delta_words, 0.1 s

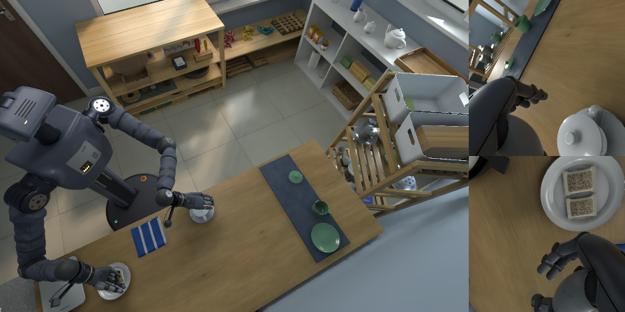R -450 1050 -73, 87 33 -36, -30 94 13, 25, tips 14 27 125, 24 66 125, 6 67 125, -10 40 66, -21 39 60. L -157 1069 272, 8 98 17, -100 7 5, 96, tips 15 12 123, 21 -102 126, 4 -105 125, -12 -106 122, -27 -101 104. Base. Camera 1201, 1 89 45, 100 -1 0

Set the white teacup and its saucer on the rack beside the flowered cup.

R right 0 open 1t500500500i500499500m500501500r500500500l500500500 L left 3 down 17 away 1 tipaway 1 ccw 3 tipright 1t500500500i500496499m500500500r500500500l499498499 B500500500
